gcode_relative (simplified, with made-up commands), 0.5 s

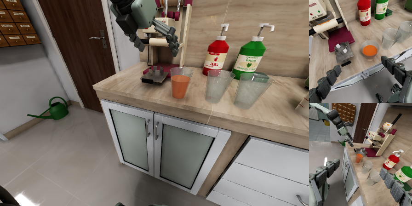R 412 -195 1156, 46 80 -38, 88 -46 10, 116. L 518 166 1036, 68 -17 -71, -25 -97 -1, 116. Camera 150 33 1100, 77 30 -56, 37 -93 0

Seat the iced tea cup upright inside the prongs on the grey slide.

T2 G91 G1 X32.7 Y-62.7 Z-21.4 A1.6 B7.7 C7.6 S116.0
